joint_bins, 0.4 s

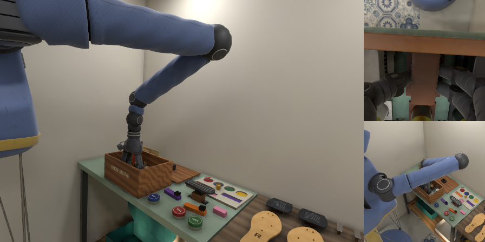R joints 98 27 -126 124 -58 -11 97, 557 -101 50, 0 1 -100, 10 100 1, 35, tips 0 -29 176, 15 29 178, -15 28 178. Torso joints 776. Base. Camera -38 -796 421, 81 57 -11, 58 -81 7

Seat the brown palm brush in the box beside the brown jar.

128 128 128 128 128 128 128 72 128 117 130 128 137 129 128 137 129 128 128 128 128
